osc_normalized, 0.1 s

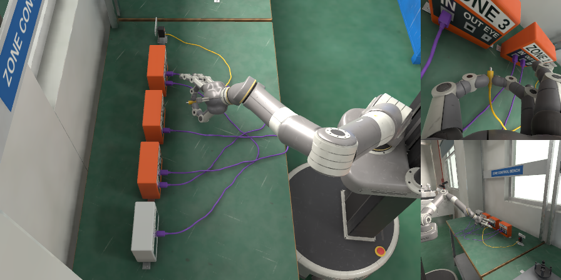R 678 -123 921, 69 -28 -66, 18 -82 54, 5, tips 0 -16 158, 30 94 176, 0 12 161, -30 95 176. Camera 547 765 2192, 4 -50 -87, -100 -8 1

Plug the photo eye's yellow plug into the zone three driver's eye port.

[0.095, 0.033, -0.024, -0.030, 0.001, -0.063, 1.00, 0.000, 0.000, 0.000, 0.000, 0.000, 0.000, 0.000, 0.000, 0.000, 0.000, 0.000, 0.000]
